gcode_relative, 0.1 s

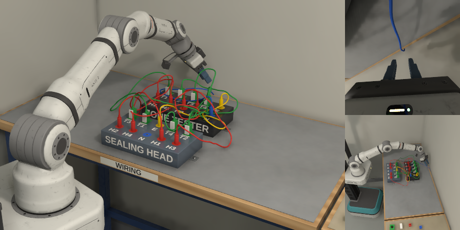R 870 193 73, 54 -22 -81, 38 93 0, 30. Base. Camera -534 -1001 805, 65 63 -43, 70 -71 2

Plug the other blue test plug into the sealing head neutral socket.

G91 G1 X-0.6 Y0.0 Z-10.3 A-0.1 B0.5 C0.0 S29.8
